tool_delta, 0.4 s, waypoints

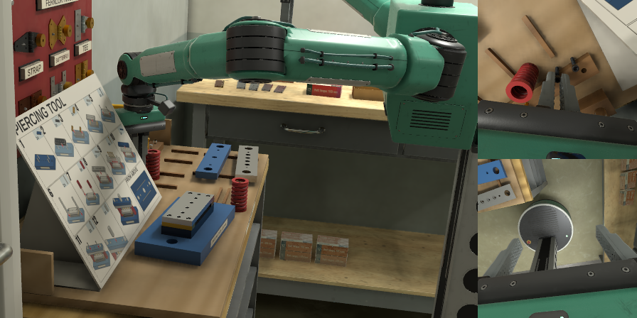R 139 226 1874, 0 100 -1, 16 1 99, 110. L -192 497 1468, 1 100 0, -79 0 -61, 8. Base. Camera 566, 2 31 95, 100 -6 0

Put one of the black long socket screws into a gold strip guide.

R500500500 L518480410500500490492 B500500500
